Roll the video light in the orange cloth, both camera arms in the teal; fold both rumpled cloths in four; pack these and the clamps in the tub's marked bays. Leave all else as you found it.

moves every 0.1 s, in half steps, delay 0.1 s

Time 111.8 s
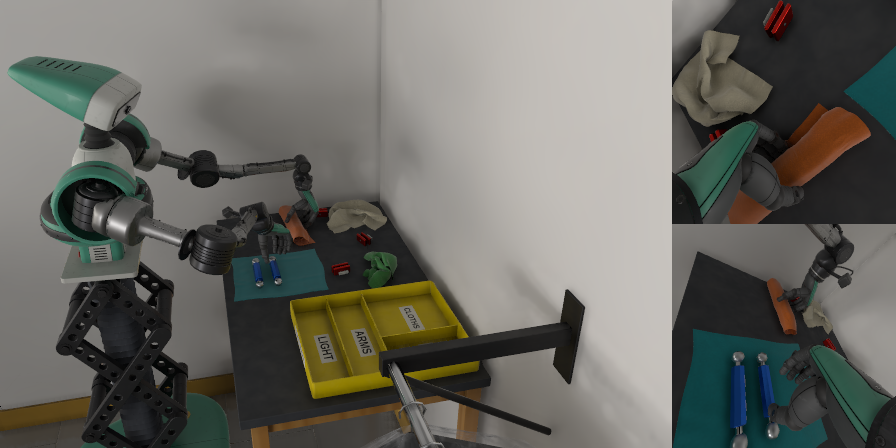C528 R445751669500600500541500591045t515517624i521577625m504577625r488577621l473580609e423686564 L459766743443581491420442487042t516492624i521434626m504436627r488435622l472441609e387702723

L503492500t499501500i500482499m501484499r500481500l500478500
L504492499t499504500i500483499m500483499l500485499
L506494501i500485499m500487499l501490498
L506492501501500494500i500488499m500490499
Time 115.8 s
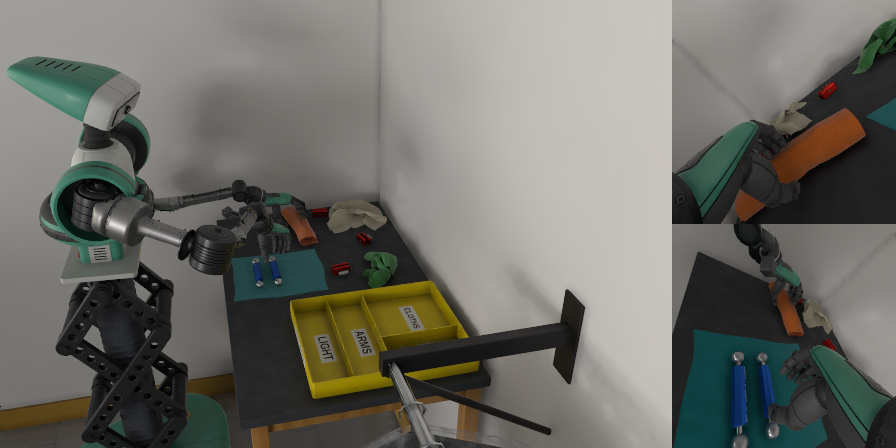C528 R444751669500600500541500591045t515517624i521577625m504577625r488577621l473580609e423686564 L456761742541591511412542477053t515484624i521416625m504416625r488422622l473422609e332731721

Lt500497500i500505500m500505500r500505500l500505500
Lt500497500i500505500m500505500r500505500l500505500
Lt500497500i500505500m500505500r500505500l500505500
Lt500496500m500505500r500506500l500505500
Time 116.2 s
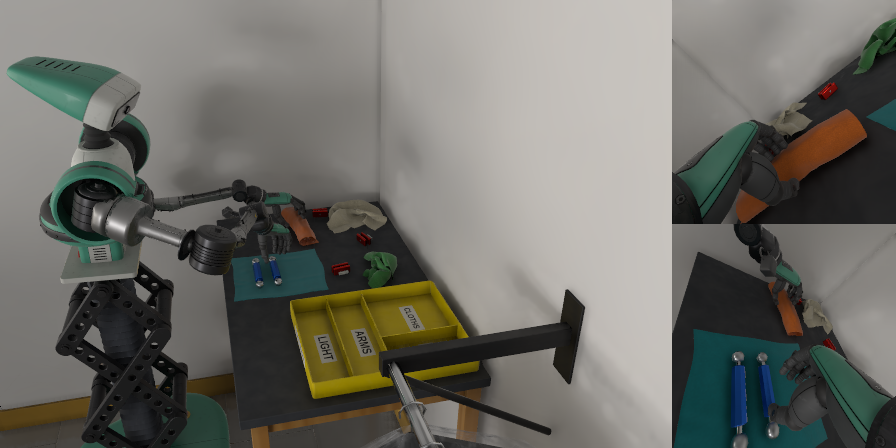C528 R444751669500600500541500591045t515517624i521577625m504577625r488577621l473580609e423686564 L456761742541591511412542477046t515480624i521418625m504419625r487425622l473429609e332731721

L497516500i500505500m501505500l500505500
Lt500496500m501506500r500501500l500505500
Lt500496500i500505500l500505500
Lt500496500m500501500l500505500
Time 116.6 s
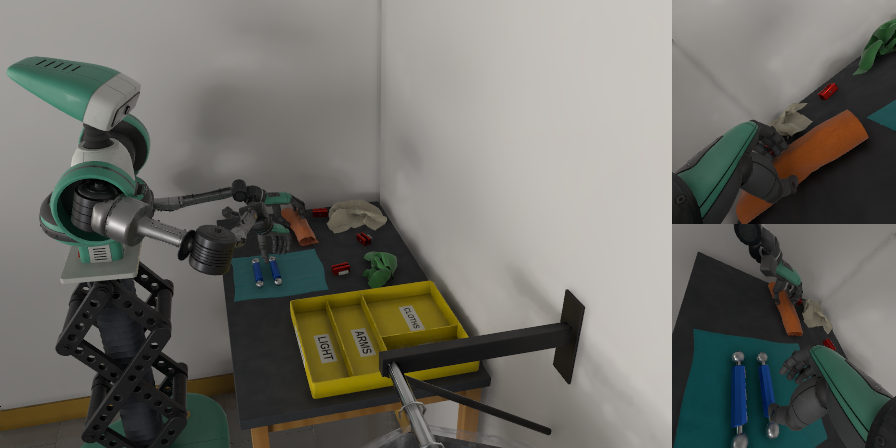C528 R444751669500600500541500591045t515517624i521577625m504577625r488577621l473580609e423686564 L456760742541590512412543477040t515476624i521420625m504421626r487427622l473435609e332731721

Lt500496500i501500500l500505500
Lt500496500l500505500
Lt500496500m500501500l500505500
Lt500496500i500501500l500505500
